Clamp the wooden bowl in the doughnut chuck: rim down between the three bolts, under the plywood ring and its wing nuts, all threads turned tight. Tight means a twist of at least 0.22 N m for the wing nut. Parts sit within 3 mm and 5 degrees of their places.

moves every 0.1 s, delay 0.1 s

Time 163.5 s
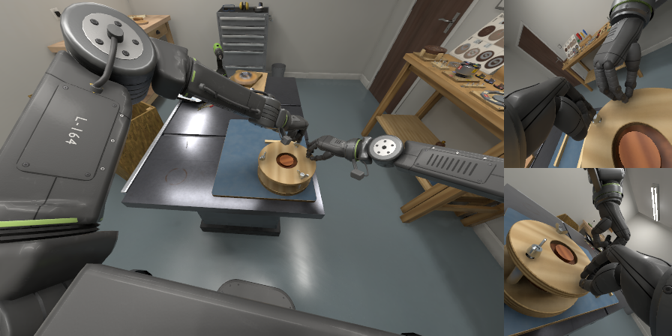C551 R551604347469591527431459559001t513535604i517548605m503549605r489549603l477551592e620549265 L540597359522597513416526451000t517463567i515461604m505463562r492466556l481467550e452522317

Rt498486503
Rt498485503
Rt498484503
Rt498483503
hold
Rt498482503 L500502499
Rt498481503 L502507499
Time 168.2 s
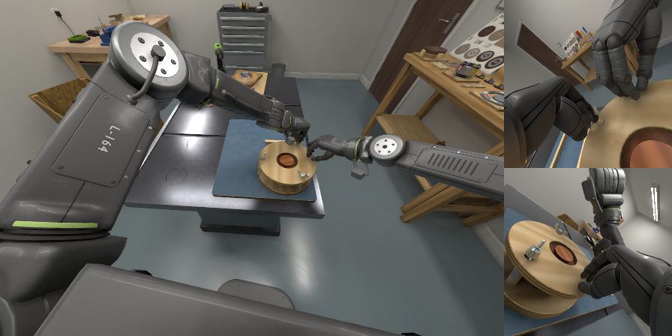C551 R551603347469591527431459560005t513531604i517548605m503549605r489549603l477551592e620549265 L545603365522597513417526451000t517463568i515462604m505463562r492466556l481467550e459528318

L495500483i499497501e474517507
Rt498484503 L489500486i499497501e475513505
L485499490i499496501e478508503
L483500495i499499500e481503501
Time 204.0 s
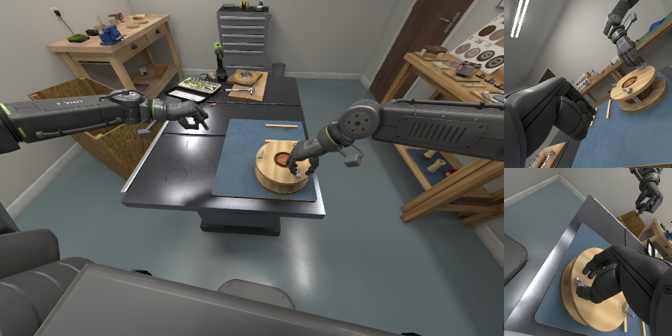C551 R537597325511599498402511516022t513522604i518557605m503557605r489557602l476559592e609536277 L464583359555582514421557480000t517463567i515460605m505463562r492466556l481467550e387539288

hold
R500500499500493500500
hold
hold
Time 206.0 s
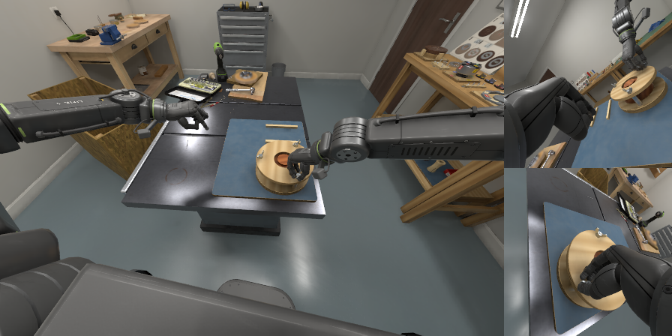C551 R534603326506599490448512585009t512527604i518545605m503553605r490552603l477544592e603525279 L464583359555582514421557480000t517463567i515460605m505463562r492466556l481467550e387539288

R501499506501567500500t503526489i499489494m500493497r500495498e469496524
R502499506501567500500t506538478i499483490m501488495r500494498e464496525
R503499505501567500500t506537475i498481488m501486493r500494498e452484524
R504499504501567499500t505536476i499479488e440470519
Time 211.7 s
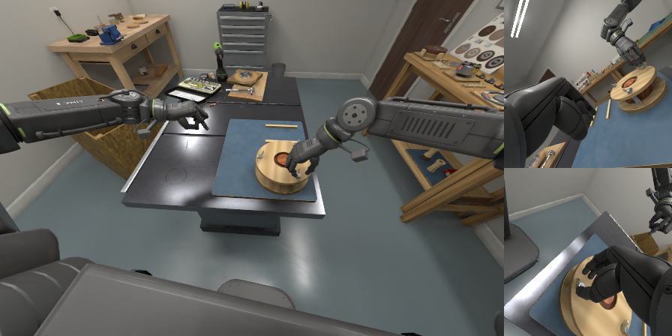C551 R537597325511599501401511493022t513522605i518557605m503557605r489557602l477559592e608539279 L464583359555582514421557480000t517463567i515460605m505463562r492466556l481467550e387539288

hold
hold
hold
hold
R498501500500520500500m500499500r500499500l500499500e504491494
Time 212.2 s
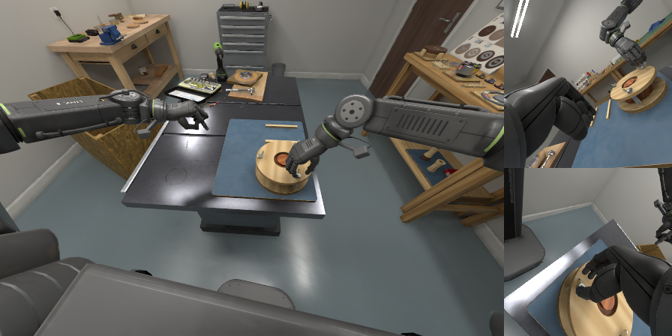C551 R537597325510599502401511487022t513522605i518557605m503557605r489557602l477559592e608539279 L464583359555582514421557480000t517463567i515460605m505463562r492466556l481467550e387539288

R497503500500537500500t500501500i500499500l500498500
R497508499500536500500t500505499i500498500r500499500
R498513498t500502500m500499500r500498500
R499514499t500504499i500498499
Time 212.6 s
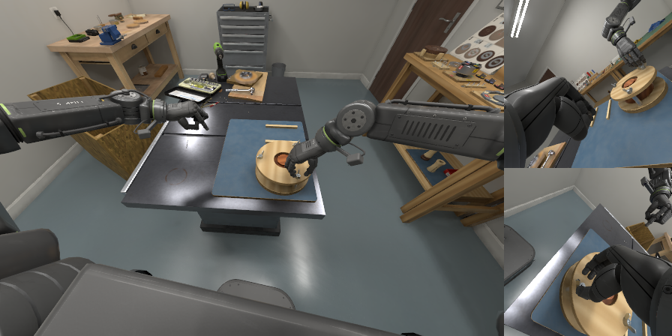C551 R536599325511599498403511519018t513525604i518555605m503556605r489556602l477557592e609536277 L464583359555582514421557480000t517463567i515460605m505463562r492466556l481467550e387539288

R500512499t501511497i500494498m500497499r500494500l500495500
R501507499t500503500i500496500m500496500r500495500l500494500
R501503499t500501501i500498501r500495500l500494500
Rt499494502i500499501m500497501r500494500l500494500
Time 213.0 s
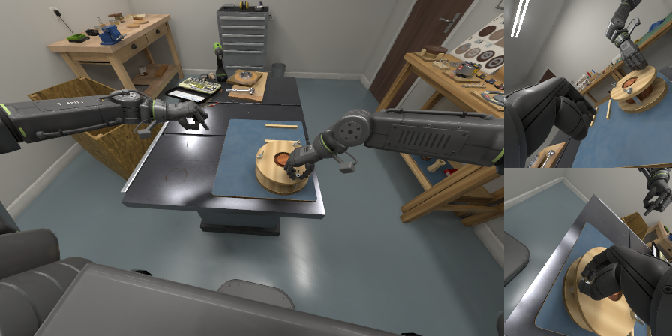C551 R536603325511599497403511523008t513531603i518551604m503553604r489551602l477553592e609537277 L464583359555582514421557480000t517463567i515460605m505463562r492466556l481467550e387539288

Ri500496501m500496501r500495500l500494500
Ri500495500m500501500r500494500l500494499
Ri500494500m500501500
Rt501506499i500494499m500497499r500498499
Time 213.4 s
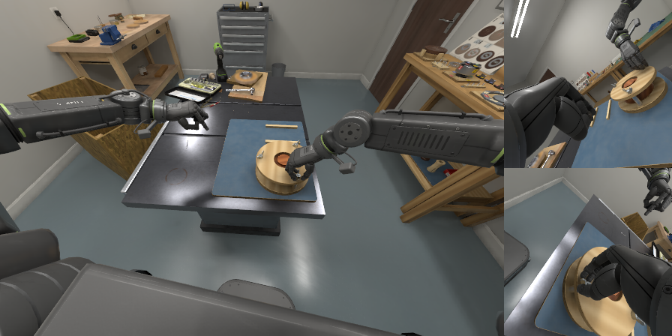C551 R536603325511599497403511522011t512525605i518547606m503551606r489545603l476545592e609538277 L464583359555582514421557480000t517463567i515460605m505463562r492466556l481467550e387539288

Rt503522492i499490495m500492497r501495498
Rt505536481i498483490m500488495r501493497
Rt506538474i498479487m501487493r501493497
Rt506535476r501493497
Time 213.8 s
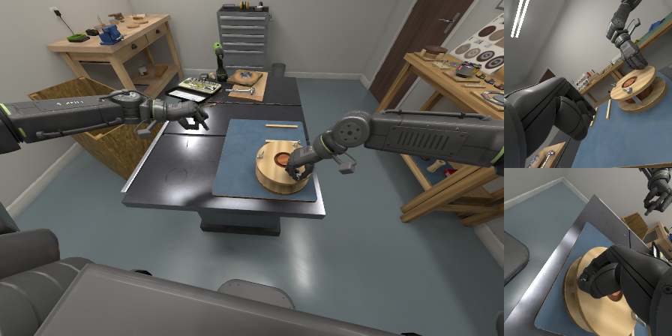C551 R536603325511599497403511522000t513534603i518544605m503549605r489543602l476544591e609538277 L464583359555582514421557480000t517463567i515460605m505463562r492466556l481467550e387539288

R501499498500502500500t505535476i498477487m501486493l501499500e499496500
R501499498500507500500e499493499
R500499498500513500500i498476486
R500499499501518500500
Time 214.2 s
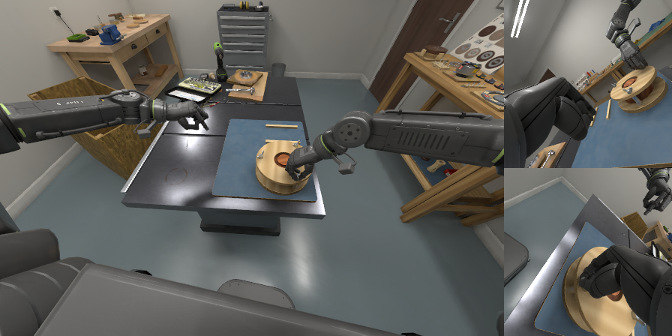C551 R535603325510599497404511526000t514534603i517544605m502548605r489541602l477543591e609536277 L464583359555582514421557480000t517463567i515460605m505463562r492466556l481467550e387539288

R500499499501520500500
R501499499500521500500
R501499499500521500500e494484500
R501499499500522500500
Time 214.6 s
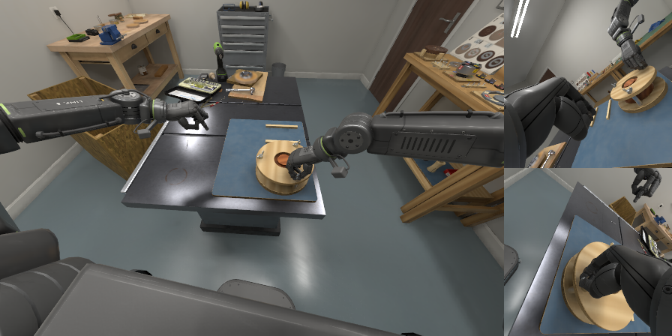C551 R535603326509599495412510546000t514534603i517544605m502548605r489541602l477543591e609532276 L464583359555582514421557480000t517463567i515460605m505463562r492466556l481467550e387539288

R501499499500522500500
R501499499500522500500
R500499499500521499500
R500499499500521499500t504534477
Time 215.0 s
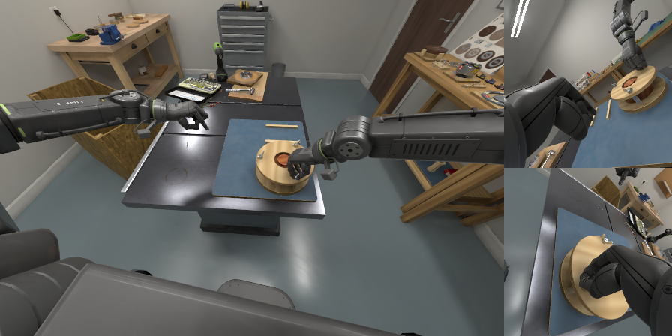C551 R535603326507599493426510566000t514534603i517544605m502548605r489541602l477543591e607527276 L464583359555582514421557480000t517463567i515460605m505463562r492466556l481467550e387539288

R500499499500521499500
R501499499500521500500e493494504
R501499499500521500500
R501499499500521500500
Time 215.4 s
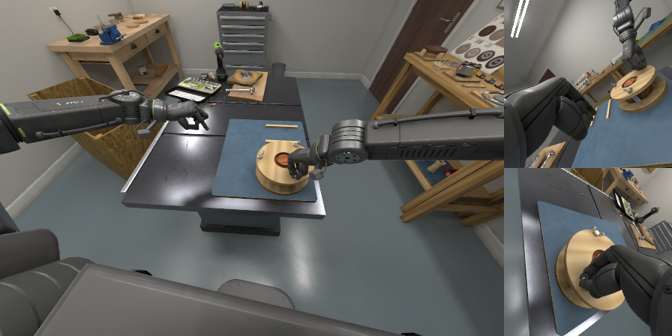C551 R534603326506599492443510582000t514534603i517544605m502548605r489541602l477543591e605525277 L464583359555582514421557480000t517463567i515460605m505463562r492466556l481467550e387539287

R501499500500522500500
R501499499500522500500
R501499499500521500500
R501499499500521500500t503534477i498476485m503485492
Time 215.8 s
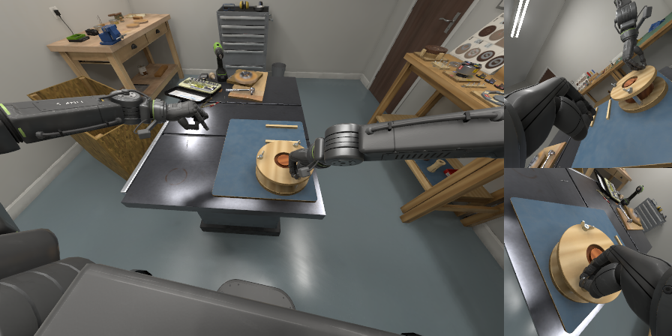C551 R534603327504599490464510593000t514534603i517544605m502548605r489541602l477543591e603525279 L464583359555582514421557480000t517463567i515460605m505463562r492466556l481467550e387539288

R501499499500521499500
R501499499500521499500e488497509
R501499499500521500500
R501499499500521500500
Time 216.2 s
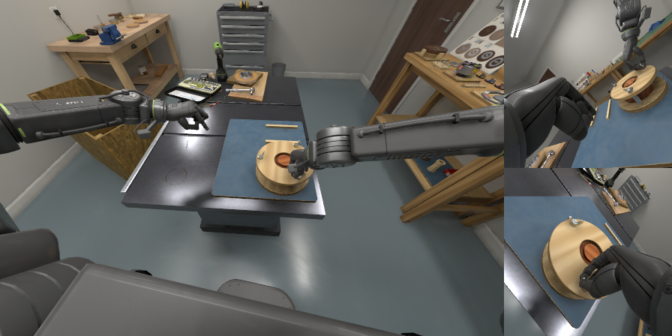C551 R534603328502599490487510599000t513534603i517544605m500548605r489541602l477543591e600525281 L464583359555582514421557480000t517463567i515460605m505463562r492466556l481467550e387539287

R501499499500521500500
R501499499500521500500
R501499499500520500500e486497509
R501499499500515500500
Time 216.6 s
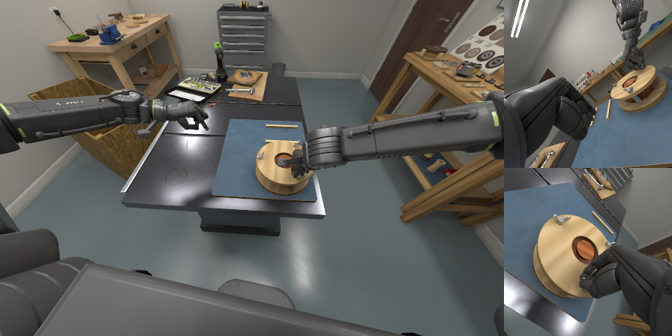C551 R534603328499600490510510599000t513534603i518544605m500548605r489541602l477543591e596525284 L464583359555582514421557480000t517463567i515460605m505463562r492466556l481467550e387539287

hold
Rt503534477m504485491r501496498
hold
hold
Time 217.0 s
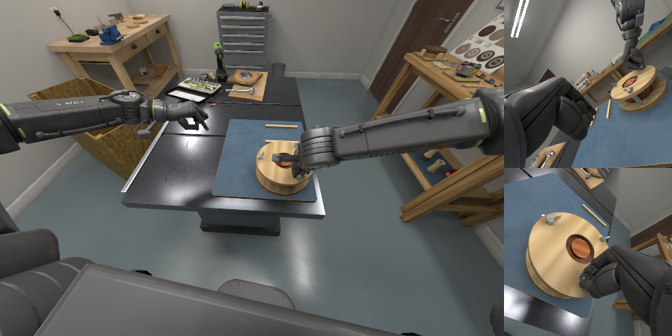C551 R534603329498600490520510598000t513534603i518544605m503548605r489541602l477543591e595524285 L464583359555582514421557480000t517463567i515460605m505463562r492466556l481467550e387539288

Rm501487493
Rt500519491i499487494m500493497r501498499
Rt501500500i500499500m499500500r500499500
Rt500499500i500501500m497502501r500501500l500501500
